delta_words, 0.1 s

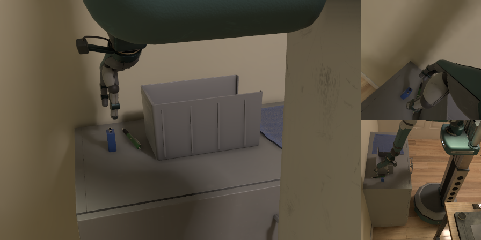R -162 281 831, -11 99 -5, -31 1 95, 71, tips 15 4 124, 21 89 125, 4 90 126. Camera 382, -2 36 93, 100 5 0

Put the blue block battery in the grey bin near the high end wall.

R left 8 down 16 near 1 tipaway 0 open 1t500500500i500500500m500500500
